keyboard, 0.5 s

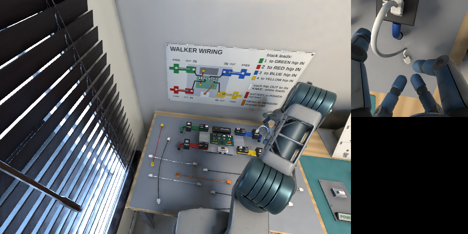R 534 731 543, 0 100 0, 68 1 74, 90, tips 0 -93 157, 20 0 157, 0 16 157, -20 0 157. Base. Camera 805, 0 75 66, 100 0 0

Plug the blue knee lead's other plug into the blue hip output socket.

> f32 x1
